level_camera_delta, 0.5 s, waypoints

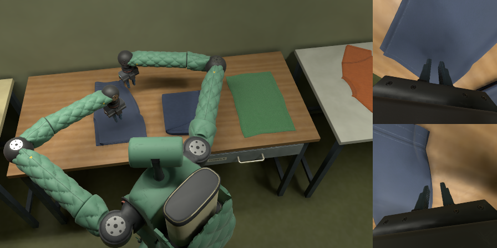R -358 1447 1398, 0 100 0, 77 0 64, 27. L -405 1448 1138, 0 100 0, 75 0 66, 19. Base. Camera 1656, -1 80 60, 100 2 0

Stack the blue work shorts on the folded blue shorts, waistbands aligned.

R510499478500467500547 L439497507500464500558
